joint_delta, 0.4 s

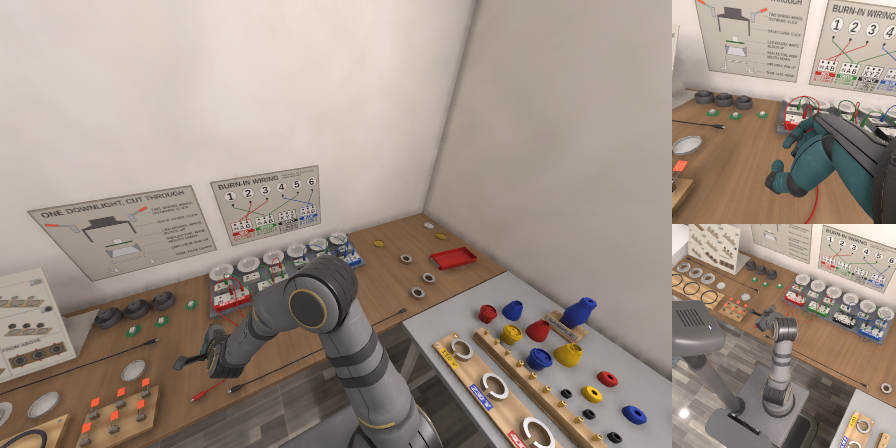R joints -11 33 34 120 47 -36 5, 460 323 122, 21 58 -78, 96 -28 6, 11, tips 14 23 91, 15 56 92, 5 37 62. Torso joints 567. Base. Camera 20 122 756, 75 -34 -57, -42 -91 0

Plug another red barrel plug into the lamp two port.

R466615505482380515474499t500499500i500500500m500500500 B500500500
